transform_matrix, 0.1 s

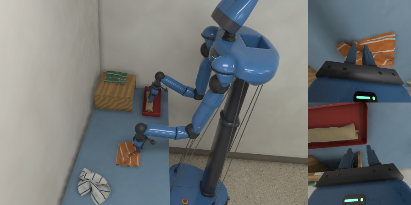R 443 -258 983, 26 0 -97, -9 100 -2, 42. L 487 203 900, -1 -19 -98, 48 86 -17, 22. Base. Camera 471 1508 2245, -3 -81 -59, -100 -3 9
right matrix: -0.963 -0.087 0.255 0.443 -0.089 0.996 0.004 -0.258 -0.255 -0.019 -0.967 0.983; gripper: 0.042
left matrix: -0.879 0.478 -0.008 0.487 0.470 0.861 -0.195 0.203 -0.086 -0.175 -0.981 0.900; gripper: 0.022
base: 0.000 0.000 0.000

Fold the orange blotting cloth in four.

right matrix: -0.963 -0.086 0.255 0.443 -0.088 0.996 0.004 -0.259 -0.255 -0.019 -0.967 0.983
left matrix: -0.926 0.377 0.016 0.485 0.358 0.890 -0.281 0.212 -0.120 -0.254 -0.960 0.906; gripper: 0.028
